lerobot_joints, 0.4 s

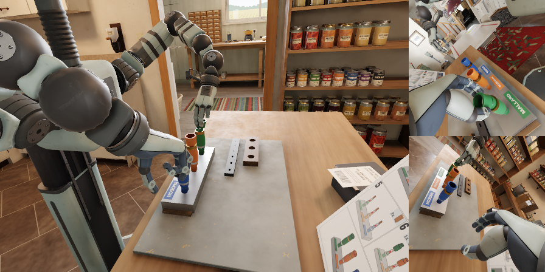R joints 149 71 52 114 60 -30 -91, 431 -273 216, 0 0 -100, 58 82 0, 39, tips 13 13 104, 20 65 105, 6 65 105, -8 33 56. L joints 137 40 45 116 24 -40 -86, 397 101 166, -14 2 -99, -3 100 2, 27, tips 12 -18 104, 20 -57 105, 4 -58 105, -9 -36 47. Torso joints 727. Base. Camera 582 -566 460, -23 86 -45, 97 22 -8
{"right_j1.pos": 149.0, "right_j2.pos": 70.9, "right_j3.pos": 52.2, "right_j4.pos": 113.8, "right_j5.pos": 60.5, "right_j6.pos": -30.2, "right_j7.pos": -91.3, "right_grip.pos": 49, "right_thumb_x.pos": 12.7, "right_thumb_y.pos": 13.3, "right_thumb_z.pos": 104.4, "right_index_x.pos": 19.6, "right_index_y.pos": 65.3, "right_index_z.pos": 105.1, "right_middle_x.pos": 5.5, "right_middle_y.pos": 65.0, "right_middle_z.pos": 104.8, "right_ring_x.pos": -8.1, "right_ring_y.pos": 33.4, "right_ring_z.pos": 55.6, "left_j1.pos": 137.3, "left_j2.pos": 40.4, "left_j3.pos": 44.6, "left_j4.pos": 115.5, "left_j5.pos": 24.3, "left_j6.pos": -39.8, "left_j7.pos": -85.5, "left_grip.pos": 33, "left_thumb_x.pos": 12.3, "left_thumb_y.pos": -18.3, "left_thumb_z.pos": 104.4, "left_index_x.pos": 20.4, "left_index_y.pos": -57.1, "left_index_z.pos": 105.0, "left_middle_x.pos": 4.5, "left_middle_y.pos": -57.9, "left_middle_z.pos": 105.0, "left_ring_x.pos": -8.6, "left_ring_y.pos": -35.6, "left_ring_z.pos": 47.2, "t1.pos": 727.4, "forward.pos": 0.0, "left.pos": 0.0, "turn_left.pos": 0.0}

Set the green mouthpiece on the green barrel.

{"right_j1.pos": 149.0, "right_j2.pos": 71.0, "right_j3.pos": 52.2, "right_j4.pos": 113.8, "right_j5.pos": 60.5, "right_j6.pos": -30.2, "right_j7.pos": -91.3, "right_grip.pos": 49, "right_thumb_x.pos": 12.0, "right_thumb_y.pos": 12.5, "right_thumb_z.pos": 104.4, "right_index_x.pos": 19.6, "right_index_y.pos": 65.4, "right_index_z.pos": 105.1, "right_middle_x.pos": 5.5, "right_middle_y.pos": 64.7, "right_middle_z.pos": 104.8, "right_ring_x.pos": -8.1, "right_ring_y.pos": 33.4, "right_ring_z.pos": 55.7, "left_j1.pos": 137.4, "left_j2.pos": 40.3, "left_j3.pos": 44.5, "left_j4.pos": 116.7, "left_j5.pos": 24.3, "left_j6.pos": -38.8, "left_j7.pos": -85.7, "left_grip.pos": 15, "left_thumb_x.pos": 13.3, "left_thumb_y.pos": -28.4, "left_thumb_z.pos": 102.3, "left_index_x.pos": 19.0, "left_index_y.pos": -51.9, "left_index_z.pos": 104.6, "left_middle_x.pos": 4.4, "left_middle_y.pos": -53.5, "left_middle_z.pos": 103.5, "left_ring_x.pos": -8.6, "left_ring_y.pos": -35.3, "left_ring_z.pos": 48.0, "t1.pos": 727.4, "forward.pos": -0.1, "left.pos": 0.0, "turn_left.pos": 0.0}
